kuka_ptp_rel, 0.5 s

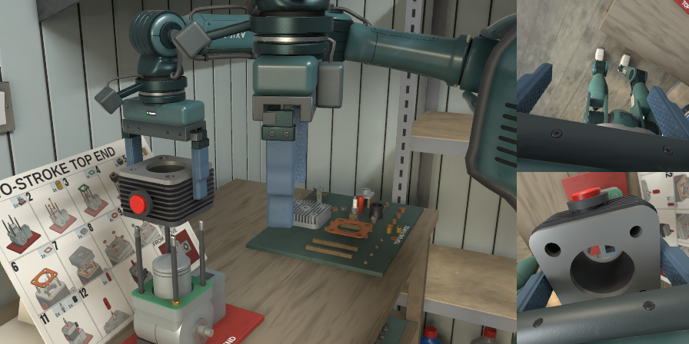R joints 100 13 -95 64 -81 92 -19, 559 -64 274, 0 -1 -100, 94 -35 0, 104. L joints 137 46 -115 119 122 -86 64, 358 179 359, 0 0 -100, 0 -100 0, 110. Torso joints 486. Base. Camera 307 642 516, 16 -94 -29, -99 -17 0

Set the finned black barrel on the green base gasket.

R: PTP_REL {A1 -1.62, A2 -0.27, A3 0.34, A4 0.07, A5 -1.38, A6 -0.74, A7 0.36}
R: GRIP(94.0)
L: PTP_REL {A1 -0.18, A2 0.11, A3 -0.15, A4 0.18, A5 -0.26, A6 0.23, A7 0.02}
SET_torso({t1 1.9})
